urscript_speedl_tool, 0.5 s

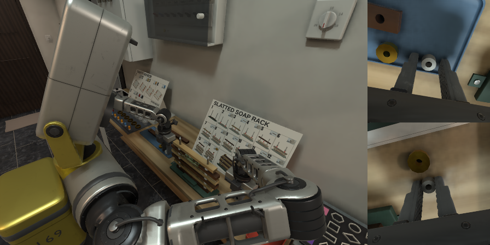R 203 629 454, 0 100 0, 66 0 -75, 19. L -100 625 738, 0 100 -1, 66 -1 -75, 31. Base. Camera 1425, -1 52 85, 100 1 0

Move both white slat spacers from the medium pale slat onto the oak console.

speedl(in_tool([0.000, 0.000, 0.000, 0.00, 0.00, 0.00]), a=5) # right
rq_move(153) # right
speedl(in_tool([0.000, 0.000, 0.000, 0.00, 0.00, 0.00]), a=5) # left
rq_move(153) # left
set_base([0.000, 0.000, 0.000])
